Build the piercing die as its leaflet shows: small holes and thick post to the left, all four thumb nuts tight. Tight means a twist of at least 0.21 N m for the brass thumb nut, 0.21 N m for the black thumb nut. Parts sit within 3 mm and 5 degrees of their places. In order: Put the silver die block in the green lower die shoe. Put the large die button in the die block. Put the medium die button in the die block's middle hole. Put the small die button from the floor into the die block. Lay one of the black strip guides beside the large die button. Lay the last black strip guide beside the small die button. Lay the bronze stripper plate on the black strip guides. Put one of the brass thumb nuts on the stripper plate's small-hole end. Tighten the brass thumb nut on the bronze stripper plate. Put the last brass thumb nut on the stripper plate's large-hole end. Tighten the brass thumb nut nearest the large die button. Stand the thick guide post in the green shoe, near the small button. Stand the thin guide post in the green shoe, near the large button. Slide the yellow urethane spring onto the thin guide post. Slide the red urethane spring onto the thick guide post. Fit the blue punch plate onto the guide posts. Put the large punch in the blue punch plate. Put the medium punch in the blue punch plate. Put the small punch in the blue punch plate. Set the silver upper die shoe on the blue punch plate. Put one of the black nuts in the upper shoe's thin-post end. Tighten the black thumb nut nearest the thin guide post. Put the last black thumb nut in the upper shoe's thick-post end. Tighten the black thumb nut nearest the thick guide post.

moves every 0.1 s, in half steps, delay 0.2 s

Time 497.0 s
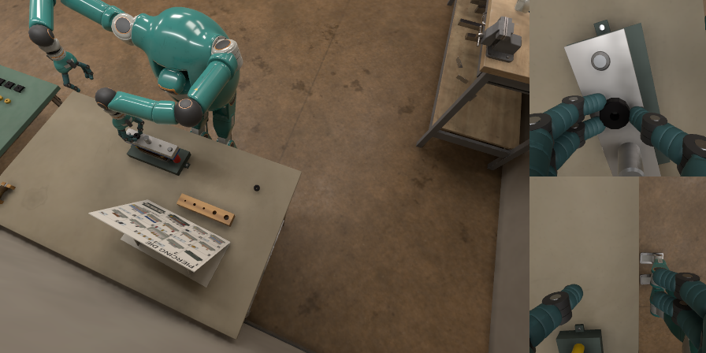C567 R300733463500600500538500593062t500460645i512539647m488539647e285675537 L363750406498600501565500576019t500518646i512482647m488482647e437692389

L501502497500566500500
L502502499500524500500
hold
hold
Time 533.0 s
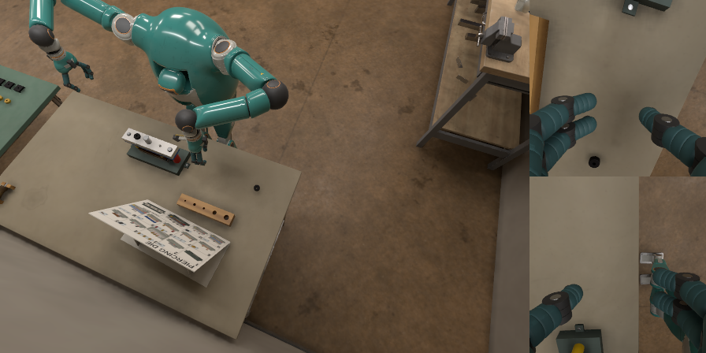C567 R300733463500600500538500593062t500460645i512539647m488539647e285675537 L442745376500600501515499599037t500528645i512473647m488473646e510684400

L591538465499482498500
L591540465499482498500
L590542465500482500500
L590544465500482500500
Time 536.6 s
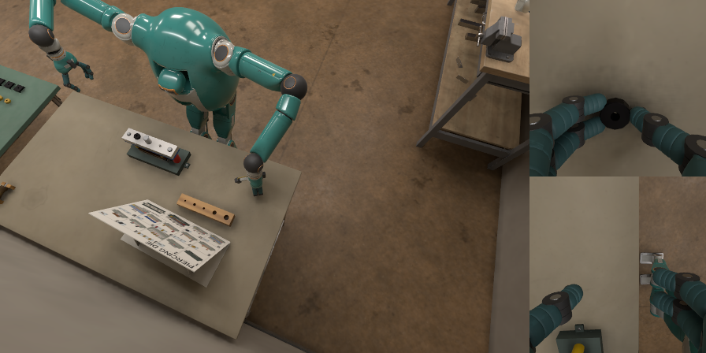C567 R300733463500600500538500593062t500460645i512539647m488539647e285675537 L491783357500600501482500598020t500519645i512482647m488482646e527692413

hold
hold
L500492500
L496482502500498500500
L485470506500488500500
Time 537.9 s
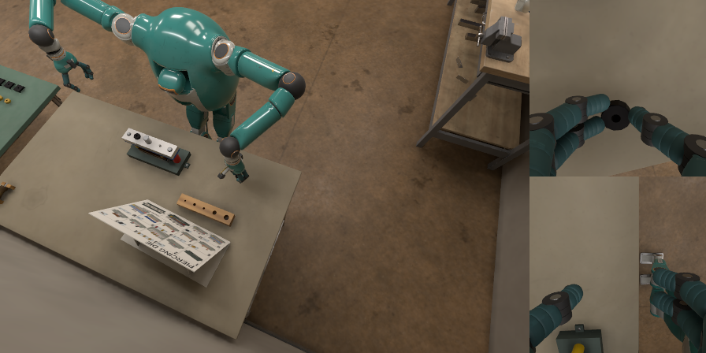C567 R300733463500600500538500593062t500460645i512539647m488539647e285675537 L471766365500600500426500568018t500518645i512485646m488481646e525688412

L422464530503422501500e466494469
L422464530503424501500e463494468
L422468530501424502500e459490467
L423470529500424500500e453492465
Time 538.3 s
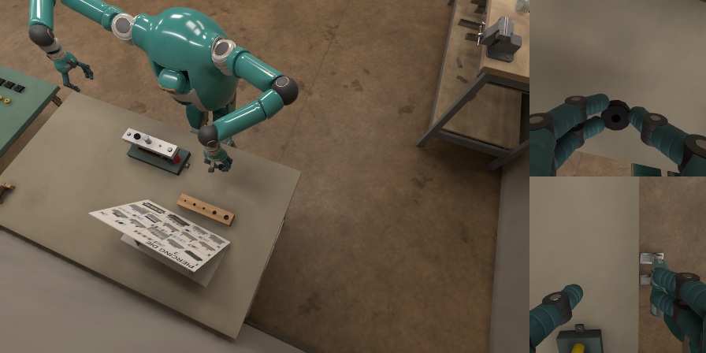C567 R300733463500600500538500593062t500460645i512539647m488539647e285675537 L452757371500600500400500509018t500518645i512484646m488481647e519687406

L423468527502422499500
L421470528503422501500
L421472528501424502500
L423474529500424500500
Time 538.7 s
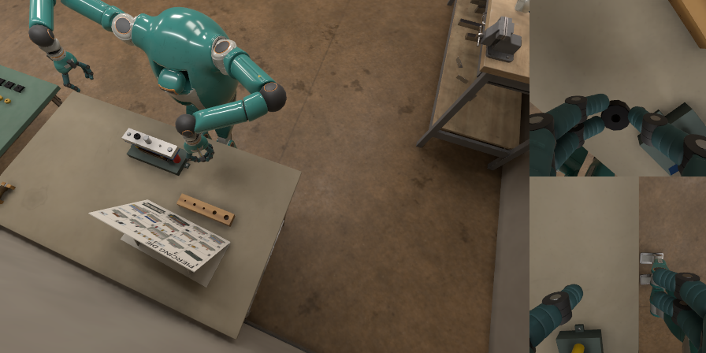C567 R300733463500600500538500593062t500460645i512539647m488539647e285675537 L435750378500600500412500453018t500518645i512484646m488481647e508685398

L422476530500424500500e431480474
L421478528501424502500
L423478527501424502500
L423484529503422501500
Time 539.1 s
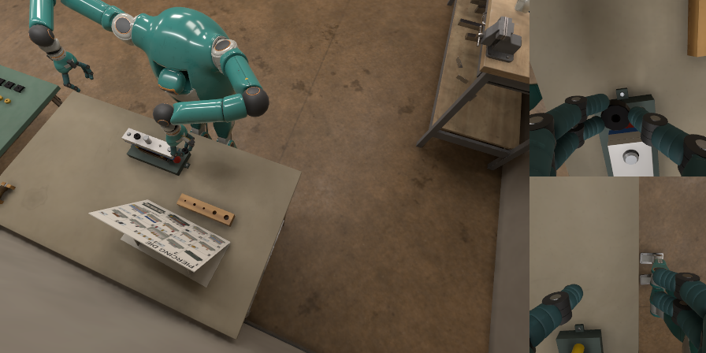C567 R300733463500600500538500593062t500460645i512539647m488539647e285675537 L417744384500600499451499413018t500518645i512484646m488481647e494682391

L422486530501424502500
L422494530500424500500
L425504528500426500500e420484496
L442520522501442502500
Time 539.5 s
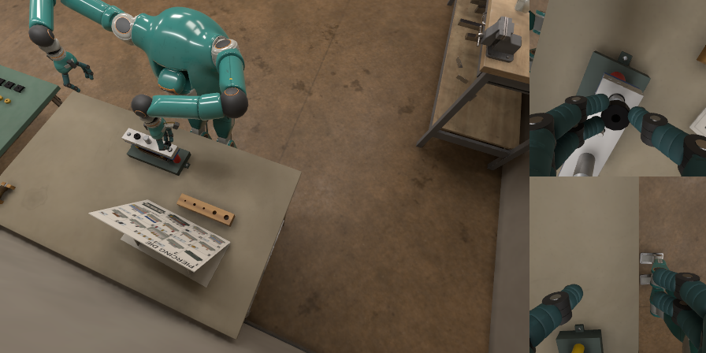C567 R300733463500600500538500593062t500460645i512539647m488539647e285675537 L402741390499600499500499400018t500518645i512484646m488481647e477679388

L462530513501462502500
L483520505500480500500
hold
L500500500
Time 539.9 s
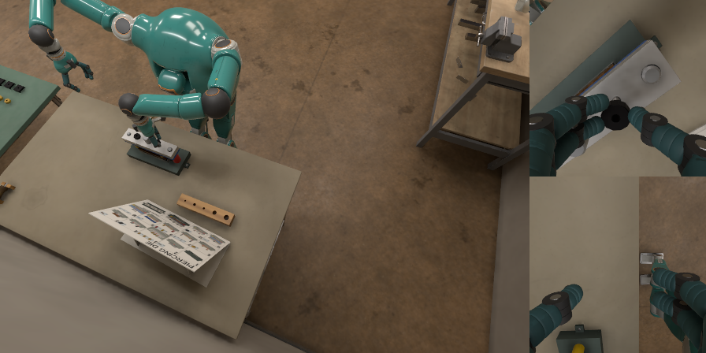C567 R300733463500600500538500593062t500460645i512539647m488539647e285675537 L389746394500600499543499410018t500518645i512484646m488481647e463678387

hold
hold
L504502498499500503500
L506506498500500504500
L504508498
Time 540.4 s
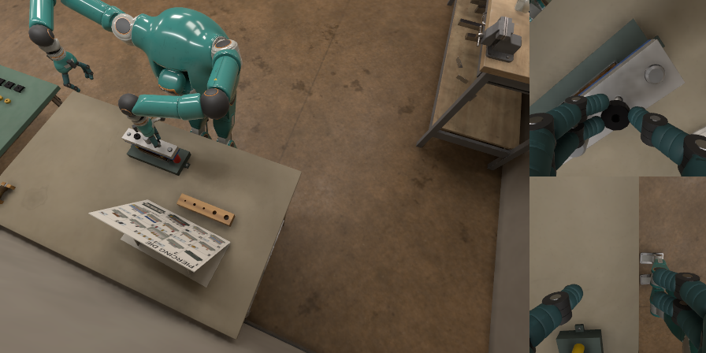C567 R300733463500600500538500593062t500460645i512539647m488539647e285675537 L389746395500600499545499410018t500518645i512484646m488481647e462678387

L502510499
L500512500
L500512500
L500500500
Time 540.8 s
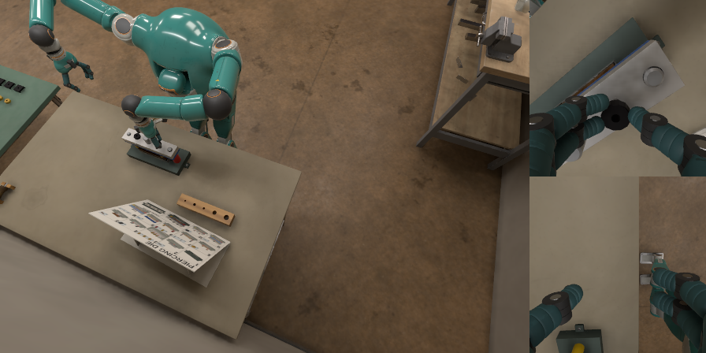C567 R300733463500600500538500593062t500460645i512539647m488539647e285675537 L389748394498600499545500411018t500518645i512484646m488481647e464679387

hold
hold
hold
hold
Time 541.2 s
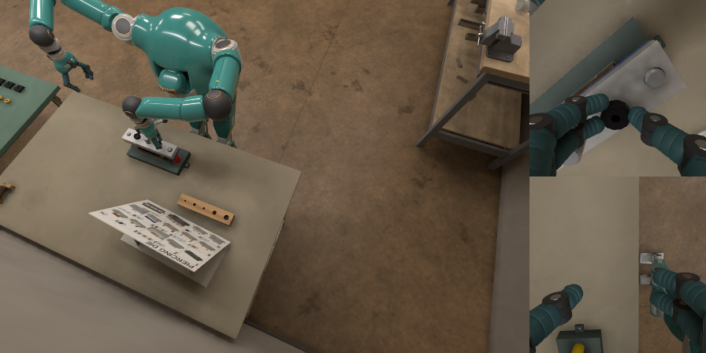C567 R300733463500600500538500593062t500460645i512539647m488539647e285675537 L389748394498600499545500410018t500518645i512484646m488481647e464680386

hold
hold
L500496500
L500494500
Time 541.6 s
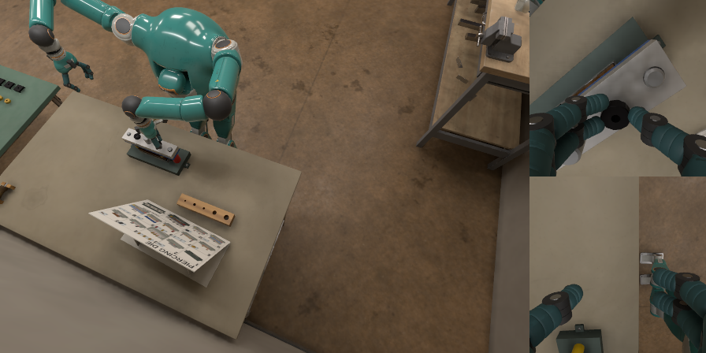C567 R300733463500600500538500593062t500460645i512539647m488539647e285675537 L389748394498600499545500410018t500518645i512484646m488481647e464679386

hold
hold
hold
L501500502501500502500
L501504502500500504500
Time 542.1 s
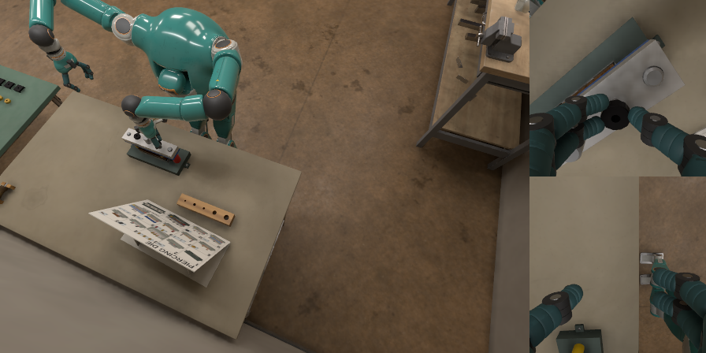C567 R300733463500600500538500593062t500460645i512539647m488539647e285675537 L389747394498600499545500410018t500518645i512484646m488481647e464679387

L501506502
L500508500
L500510500
L500510500
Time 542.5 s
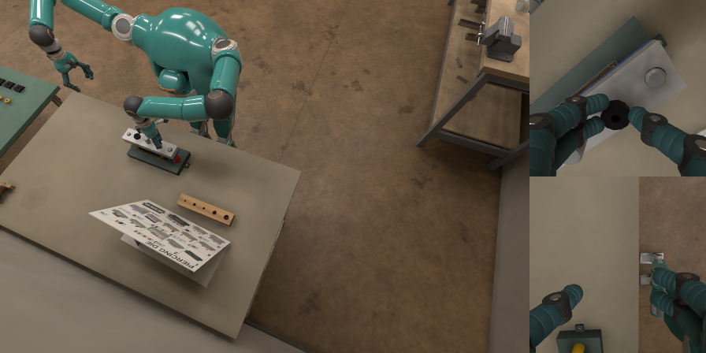C567 R300733463500600500538500593062t500460645i512539647m488539647e285675537 L389748394496600499545501410018t500518645i512484646m488481647e465680386

L500508500
L499500498
hold
hold
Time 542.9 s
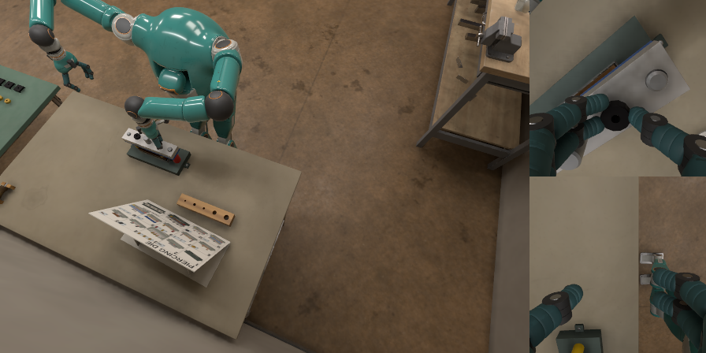C567 R300733463500600500538500593062t500460645i512539647m488539647e285675537 L390749394496600499545501410018t500518645i512484646m488481646e465680386

hold
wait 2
L499500498500550500500t500492497i500503499m500510497
L498500496500598500500
L497500497500616500500
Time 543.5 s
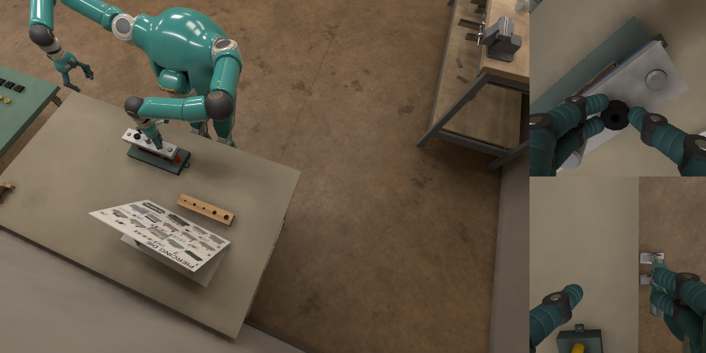C567 R300733463500600500538500593062t500460645i512539647m488539647e285675537 L389749394496600499545501410018t500518645i512484646m488481647e465680386

L497500497500618500500
L495500498498618501500
L496500500498618501500e490510497
L496502500499618498500
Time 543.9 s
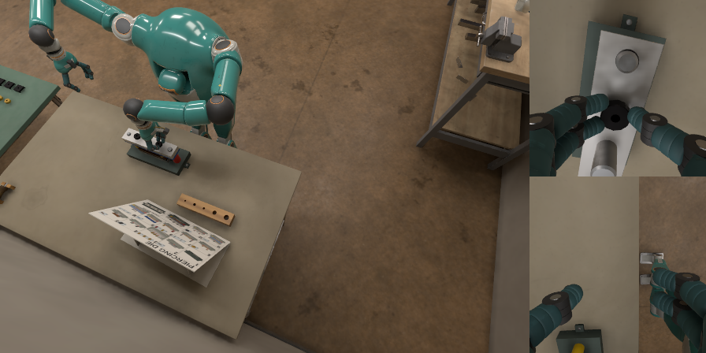C567 R300733463500600500538500593062t500460645i512539647m488539647e285675537 L389749394497600503466501406018t500518645i512484646m488481647e465685385

L496502502499618498500
L496500502500618500500
L497502503500618500500
L497502503498618501500e489508500
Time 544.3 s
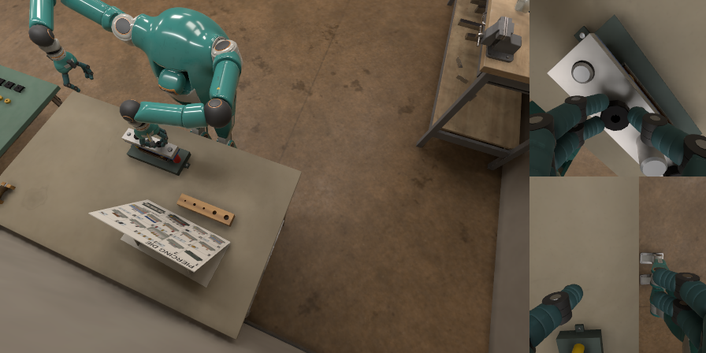C567 R300733463500600500538500593062t500460645i512539647m488539647e285675537 L388749393500600504406501467018t500518645i512484646m488481646e462688384

L499500503498618501500
L500502504500618500500
L500502504500616500500
L502500504500618500500
